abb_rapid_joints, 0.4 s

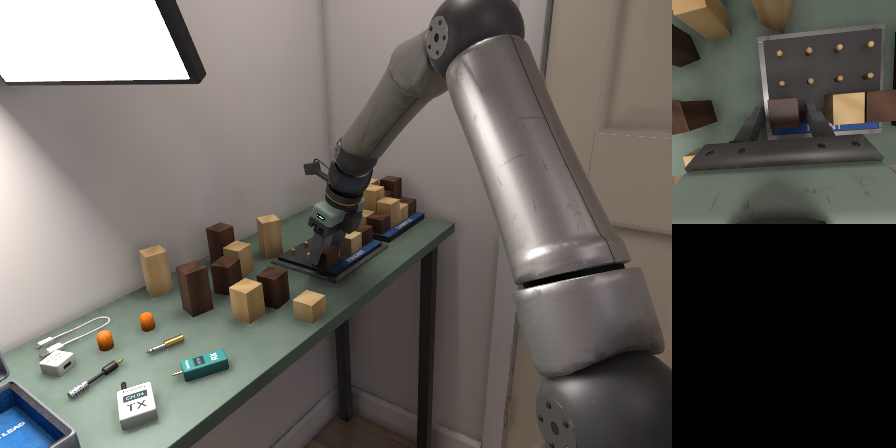R joints 39 36 7 92 14 35 -44, 589 -308 44, 37 1 -93, 1 -100 0, 60. Torso joints 365. Base. Camera 19 384 462, 57 -73 -37, -80 -60 -5
MoveAbsJ [38.9,35.8,7.4,92.0,13.7,35.2,-44.2], vmax, fine, tool0;
g_MoveTo 59.9;
Set_torso [364.7];
Set_base [0.0,0.0,0.0];

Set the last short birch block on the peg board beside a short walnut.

MoveAbsJ [39.1,34.0,7.3,92.0,13.5,36.9,-44.0], vmax, fine, tool0;
Set_base [-0.2,0.0,0.0];
